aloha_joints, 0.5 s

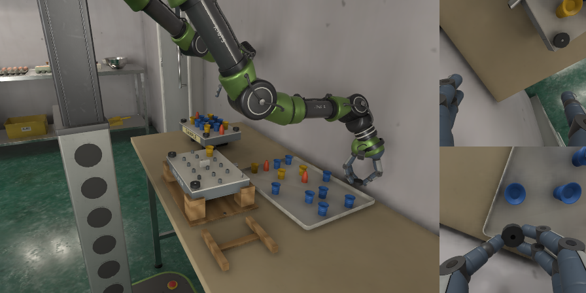R joints 9 25 61 -33 -65 -117, 643 -355 78, -1 3 -100, -46 89 4, 17, tips 0 -19 144, 12 19 147, -12 12 145. L joints 16 48 41 -35 -110 -62, 648 449 193, 0 0 -100, -77 64 1, 126, tips 0 75 145, 12 -74 147, -12 -74 147. Torso joints 797. Base. Camera -156 -851 535, 46 80 -38, 87 -49 1
[0.286, 0.834, 0.712, -0.609, -1.914, -1.083, 1.00, 0.000, 0.075, 0.145, 0.012, -0.074, 0.147, -0.012, -0.074, 0.147, 0.150, 0.443, 1.062, -0.574, -1.134, -2.050, 0.13, 0.000, -0.019, 0.144, 0.012, 0.019, 0.147, -0.012, 0.012, 0.145, 0.797, 0.000, 0.000, 0.000]

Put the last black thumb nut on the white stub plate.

[0.286, 0.836, 0.707, -0.608, -1.912, -1.081, 1.00, 0.000, 0.075, 0.145, 0.012, -0.074, 0.147, -0.012, -0.074, 0.147, 0.086, 0.048, 1.825, -0.385, -1.337, -2.508, 0.02, 0.000, -0.009, 0.141, 0.012, 0.008, 0.142, -0.012, 0.007, 0.143, 0.797, 0.000, 0.000, 0.000]
